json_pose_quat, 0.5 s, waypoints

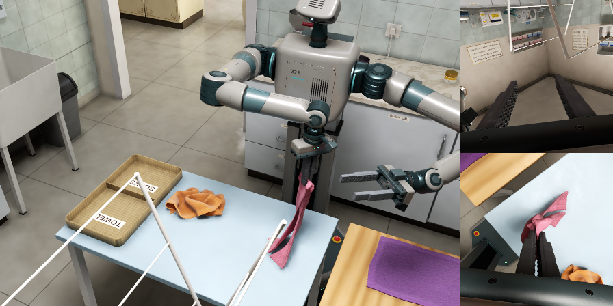R 512 108 1094, 3 -2 -100, 70 -72 4, 5. L 669 264 1240, 61 -78 13, 79 62 -1, 68. Base. Camera 1720 328 2092, -75 -31 -59, -38 92 0
{"right": {"position": [0.512, 0.108, 1.094], "rotation": [0.016, 0.927, 0.375, 0.008], "gripper": 0.005}, "left": {"position": [0.669, 0.264, 1.240], "rotation": [0.676, 0.285, 0.593, -0.331], "gripper": 0.068}, "base": [0.000, 0.000, 0.000]}

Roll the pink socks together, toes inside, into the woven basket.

{"right": {"position": [0.554, 0.059, 1.211], "rotation": [0.010, 0.820, 0.573, 0.002], "gripper": 0.000}, "left": {"position": [0.634, 0.221, 1.250], "rotation": [0.662, 0.309, 0.574, -0.371], "gripper": 0.073}}
